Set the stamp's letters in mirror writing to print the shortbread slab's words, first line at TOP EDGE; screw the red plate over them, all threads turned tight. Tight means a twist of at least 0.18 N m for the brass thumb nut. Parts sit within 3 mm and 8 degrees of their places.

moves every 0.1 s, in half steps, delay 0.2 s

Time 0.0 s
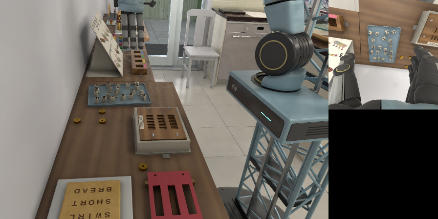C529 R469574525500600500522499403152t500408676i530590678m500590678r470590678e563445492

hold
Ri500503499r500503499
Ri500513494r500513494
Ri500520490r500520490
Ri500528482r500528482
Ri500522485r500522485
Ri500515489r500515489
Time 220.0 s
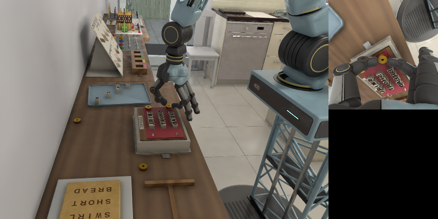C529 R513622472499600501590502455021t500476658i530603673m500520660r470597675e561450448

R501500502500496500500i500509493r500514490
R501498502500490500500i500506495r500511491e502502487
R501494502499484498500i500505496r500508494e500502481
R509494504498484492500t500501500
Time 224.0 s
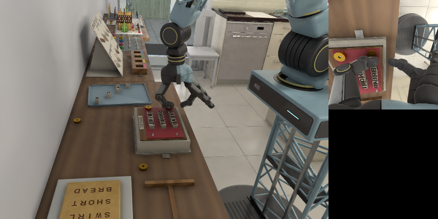C529 R520622470511599501599489507022t500476658i530624657m500522660r470624657e560451440

R498510539501492497500
R515512533501494497500t500492505
R530512522501494497500
R535512504501494497500
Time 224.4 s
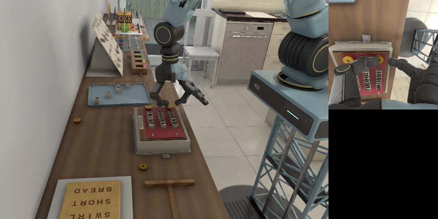C529 R516622475512599502598488513023t500476658i530624657m500522660r470624657e557453443

R535512488501492497500
R525514471500492496500t500497504
R509512460501492495500t500498504
R488512465502492496500
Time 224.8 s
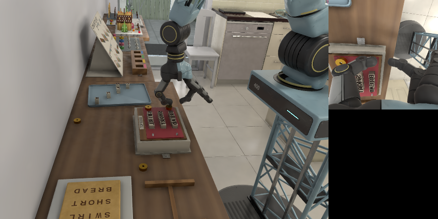C529 R521622477511599502598489517026t500473658i530624657m500522660r470624657e560451445

R472512477501492497500
R466512495501492497500t500495505
R465510512501492497500
R476510526501492497500t500493505
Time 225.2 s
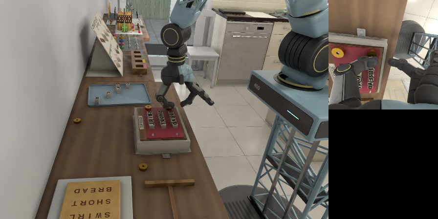C529 R520622471511599503597488522021t500477658i530624657m500522660r470624657e560451442

R492510537501492497500t500492505
R510512536501492497500
R525512527502494499500t500492505
R533512513502494499500
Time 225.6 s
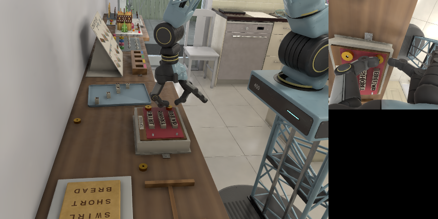C529 R516622476512599503595488529022t500477658i530624657m500522660r470624657e557452444

R535512495501494497500
R526512477501492495500
R512512465502492496500t500496504
R494512464502492496500t500496504
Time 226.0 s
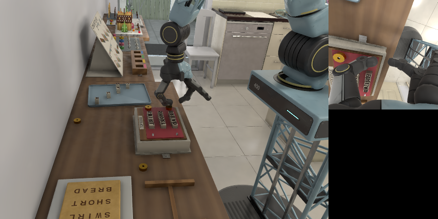C529 R521622478510599504594489533025t500474658i530624657m500522660r470624657e559451446

R477512474501492497500
R468512489499492498500
R464510506498492504500
R469508514499494505500t500491505
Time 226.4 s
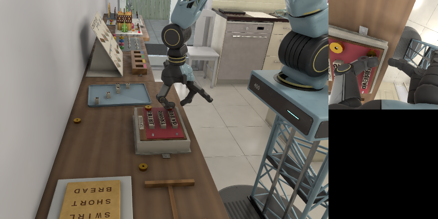C529 R520622472511599505592488538021t500478657i530624657m500522660r470624657e560451442

Rt500490505
R491508505500500500500
Rt500491505
Rt500490505
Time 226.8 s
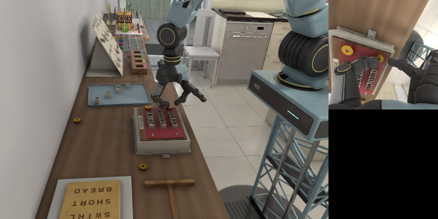C529 R515623474508600504590491542021t500478657i530624657m500522660r470624657e559451445

R495506499497496507500t500488505m500502500
R491504496491486517500
R490504499491468517500t500489504m500502500e514488550
R493506500497448507500e500498531
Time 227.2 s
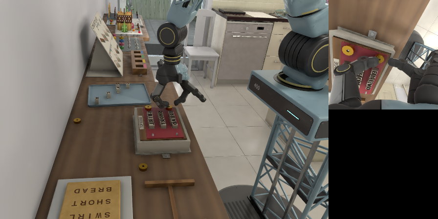C529 R515623473506600503590493543024t500475658i530625657m500522660r470624657e559451446

R496508498501448497500t500500499
R499502498501472497500t500506497
Rt500508497
R500500500500500500500t500506498
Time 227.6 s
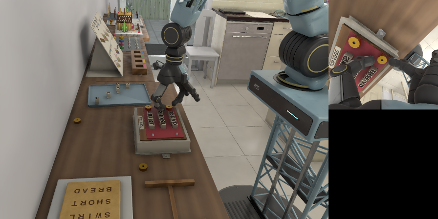C529 R513624473500600500573500568035t500466661i530625657m500524660r470624657e560450454

hold
hold
hold
hold
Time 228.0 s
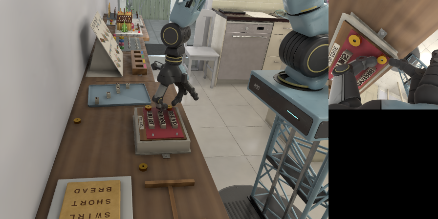C529 R513624473500600500571500571028t500473658i530625657m500524660r470624657e560450454

R497500499t500502500m500496500
Rt500504500m500495500
R499498498501502502500m500495500
Rt500504499m500495500
R500500500500510500500t500504499m500495500
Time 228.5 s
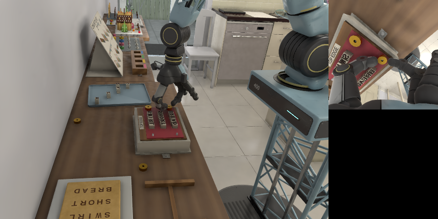C529 R513624473500600500571500570022t500475659i530625657m500520660r470624657e560450454

R498502501500518500500t500500499m500495500
R498500501500522500500t500502499i500499501m500496498
R500500500500522500500t500507496i500495505m500488493r500495505
R500502500500522500500t500512493i500493506m500480487r500493506
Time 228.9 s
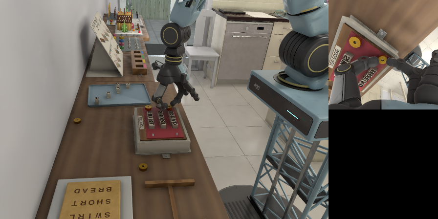C529 R513623473500600500576500565018t500477659i530625657m500518661r470624657e560450453

R500500500500522500500t500514492i500493506m500478486r500493506
R500500500500522500500t500515492i500492506m500476485r500492506
R500500500500522500500i500492506r500492506
R500500500500522500500i500492506r500492506
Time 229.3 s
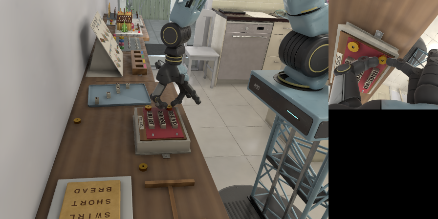C529 R513623473500600500585500553017t500477658i530619662m500518661r470619662e560450451

R500500500500522500500i500492505r500492505
R500500500499522498500i500492505r500492505
R500500500499522498500i500493504
R499502498500522500500i500493504r500493504
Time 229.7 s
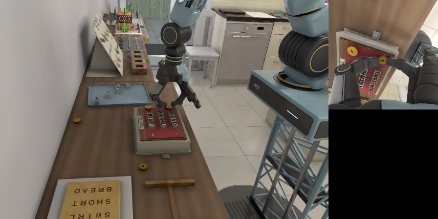C529 R513623473500600500592500539017t500477658i530610669m500518661r470610669e560450449

R500502500500524500500
R500500500500524500500i500495503
R499502498500522500500i500496502r500497501
R499502498500518500500
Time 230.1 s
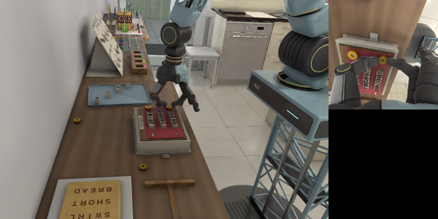C529 R513623473500600500597500524017t500477658i530601673m500518661r470602674e559451447

R499500498500512500500r500497501
R500502500502510499500i500499500r500496501
R500502500500508500500
R499502498500508500500i500498500
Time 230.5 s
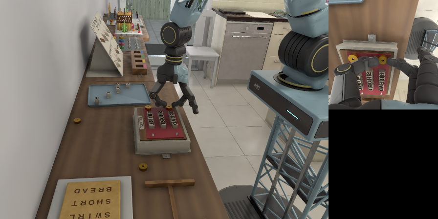C529 R513623473500600500599500513017t500478658i530597676m500518661r470598675e559451445

R499502498499510498500
R499502498500510500500
R499502498500510500500
R500502500500510500500
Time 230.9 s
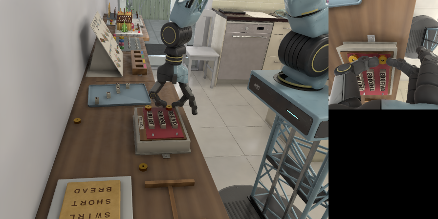C529 R513623473500600500600500508017t500478658i530595676m500518661r470594676e559451444

R500500500500498500500
hold
hold
hold
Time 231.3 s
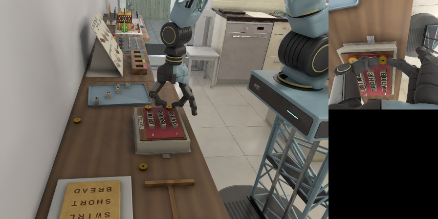C529 R513623473500600500600500505017t500478658i530595676m500518661r470595676e559451444

hold
Rt500508496m500485492
Rt500501500m500498500
Rt500499500m500501500
hold
Rt500498500m500502500
Rm500502500
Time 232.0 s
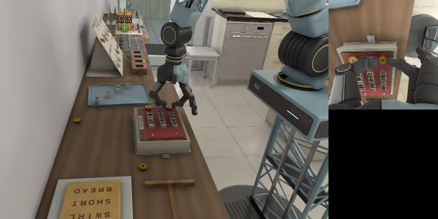C529 R513623473499600500600501506018t500477658i530595676m500518661r470595676e559451444

Rt500495500i500505498m500506500r500506498
Ri500515492m500506500r500515492
Ri500517491m500505499r500517491
Rt500499499i500516490r500516490
Ri500514490r500514490
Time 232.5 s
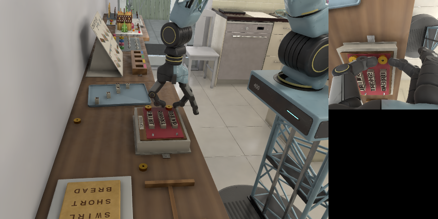C529 R513623473499600500600501506028t500473658i530603672m500524661r470603672e559451444

Ri500512490r500513490
Ri500509493
Ri500506496
Rr500502498
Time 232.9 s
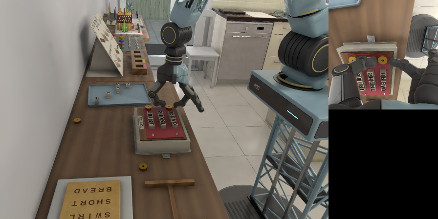C529 R513623473499600500600501506030t500473657i530620660m500525660r470621660e559451444

hold
R500498500
Ri500501499
R500490500i500502498
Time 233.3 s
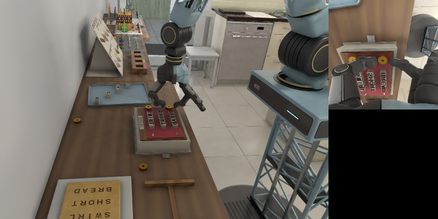C529 R513623473499600500600501506030t500472657i530623658m500525660r470624657e559451444

R500480500
R500464500
R501444497500498500500
R497442488500486500500
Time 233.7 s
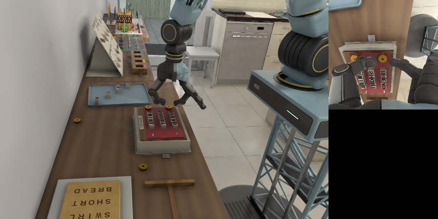C529 R513620473499600500600501506030t500472657i530623659m500525660r470624657e561450444

R491460466502468499500
R481484441501446497500
R474496415501422497500
R473500402501406497500
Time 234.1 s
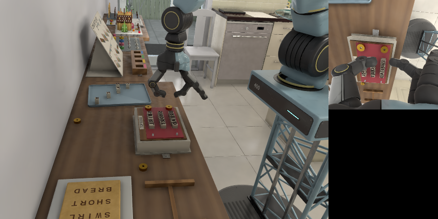C529 R512611468500600500598500521030t500472657i530623659m500525660r470624657e571445443

R471500394502400499500
R470502392502400499500
R470500392500400500500
R470504392500398500500
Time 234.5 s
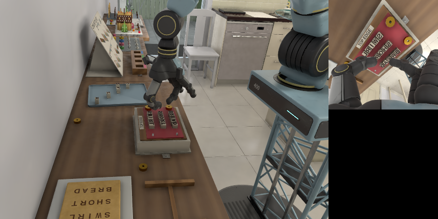C529 R506611448501600502563498577030t500472657i530623659m500525660r470624657e571446439

R471512394500398500500
R470530392500400500500
R468556393501400502500e440540473
R471576398501404502500
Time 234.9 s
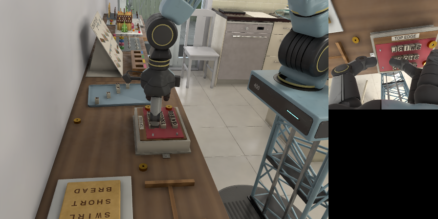C529 R499612426500600503494497600030t500472657i530623659m500525660r470624657e568449434

R475584408501414502500
R481572430498434501500
R489548458498460501500
R494524483497482502500i500503497
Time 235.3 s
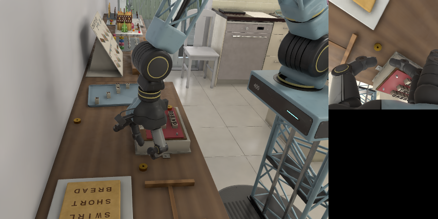C529 R494628405498600504434495575030t500472657i530623659m500525660r470624657e555459426

hold
R500502500498500501500
hold
hold
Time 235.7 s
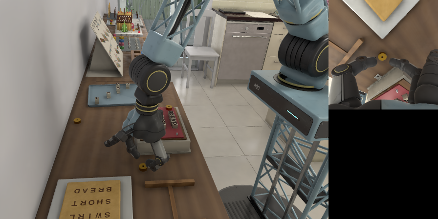C529 R492632401497600503424496565030t500472657i530622659m500525660r470624657e549463424

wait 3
R501508502
R501514502501500502500
R501520502
R500518500
R501514502
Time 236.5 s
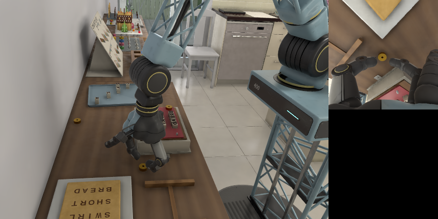C529 R492634402497600503425496566030t500472657i530622659m500525660r470624657e548464423

R500508500
hold
hold
hold
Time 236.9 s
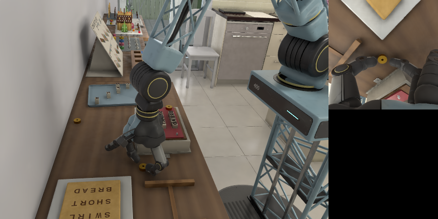C529 R493637402496600503425495566030t500472657i530622659m500525660r470624657e547466422

Rt500503500i500502498m500497500
Rt500505500m500495500
hold
Ri500503497m500495500
Rt500503500m500495500
hold
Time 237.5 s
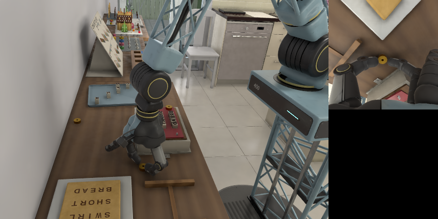C529 R493637402496600503425495566021t500476657i530621660m500521660r470624657e547466422

Rt500499500m500499500
Rt500500499i500503497m500497498r500499501
Rt500502499i500499501m500494497r500495504
Ri500495504r500493506
Rt500504499i500492506m500494498r500492506
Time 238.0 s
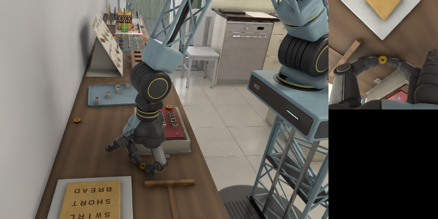C529 R493637402496600503425495566018t500477658i530621661m500518660r470624657e547466422

R500498500i500492506r500492506
R500492500i500492506r500492506
R501482502t500504498i500492505r500492505
R501462502500496500500i500494504r500492505
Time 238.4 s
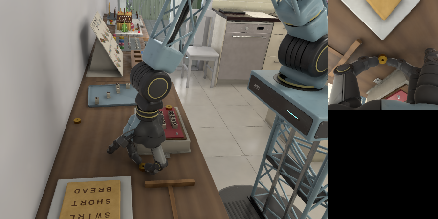C529 R493637402496600503425495566018t500477658i530613667m500518660r470615664e547466422

R502436503500490500500i500498501r500492505
R507416508500472500500i500497502r500492505
R513412513500446500500r500492504
R515430517502426499500r500492504
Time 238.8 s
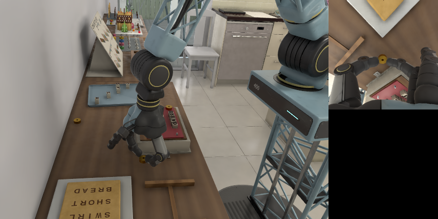C529 R493627402496600503421495561018t500477658i530606671m500518660r470606670e552461425

R517458520502412499500r500493504
R520482521502406499500
R520494521502404499500e493492565
R521498523501404497500e487496564
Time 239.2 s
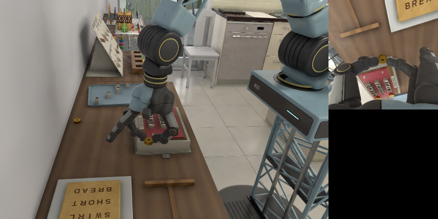C529 R496615405495600501401495511018t500477658i530604673m500518660r470597675e560452437

R519502524501404497500e488498561
R521502523500404500500e491500559
R520500521500404500500
R520500521502404499500
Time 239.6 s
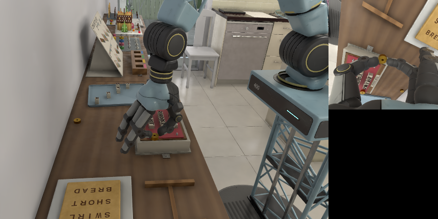C529 R500614410496600498417495444018t500477658i530603673m500518660r470595676e558451450

R520502521501402497500
R520502521501402497500
R519500524500404500500
R520500521500404500500
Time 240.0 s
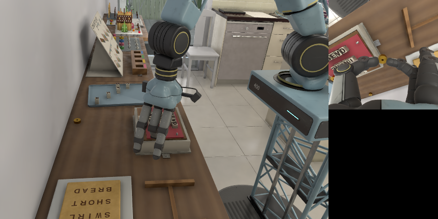C529 R505614414499600496473496404018t500477658i530603673m500518660r470595677e557451462

R521500520502404499500
R520500521501404497500e484518563
R520500521501404497500e485520565
R518502522500404500500e485520560
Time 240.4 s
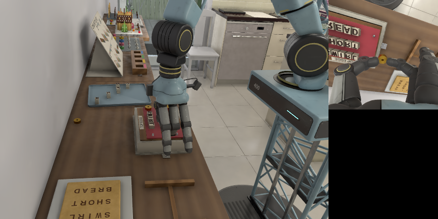C529 R509614418502600496541496409018t500477658i530603673m500518660r470595677e555453473

R519502519500404500500e489520556
R520500518502404499500
R520500521502404499500
R520500521502404499500
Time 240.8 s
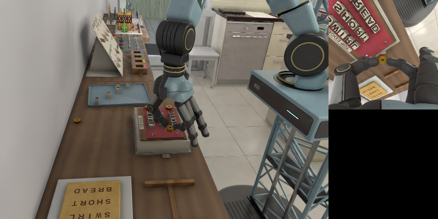C529 R513614422504600498590496457018t500477658i530603673m500518660r470595677e552457486

R520500521499404498500
R520502518501410497500
R518504517502420499500
R513504511500440500500e492520533
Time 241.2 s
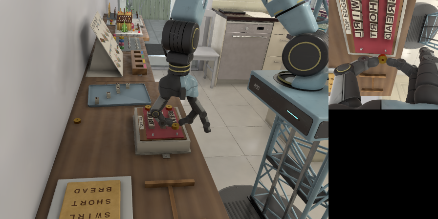C529 R517614427505600501597495525018t500477658i530603673m500518660r470595677e551462497

R509502507500466500500
R505502504500486500500
hold
hold
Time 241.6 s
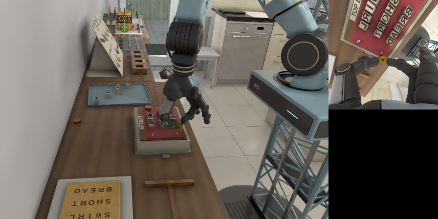C529 R520615429504600503581495558018t500477658i530603673m500518660r470595677e549465504

hold
hold
hold
hold
hold
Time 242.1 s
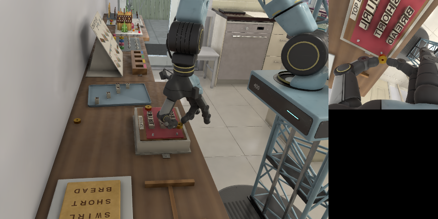C529 R520615429504600503581495559018t500477658i530603673m500518660r470595677e549466504

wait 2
R496508500
R492518502498498501500
R494524501
R499522503
R500518500
